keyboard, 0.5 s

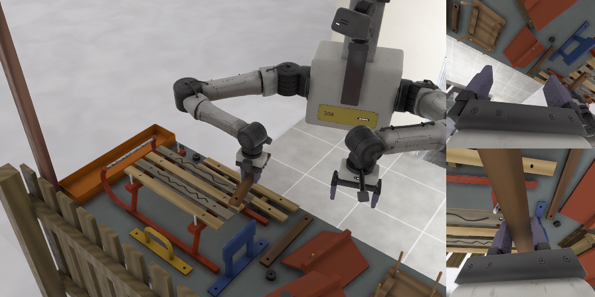R 77 1063 1203, 0 100 0, 90 0 -43, 35. L 330 862 889, 0 100 0, -95 0 32, 94. Base. Camera 1298, -1 62 79, 100 2 0

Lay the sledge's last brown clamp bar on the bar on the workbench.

R> d89 f39 s51 e1 x11
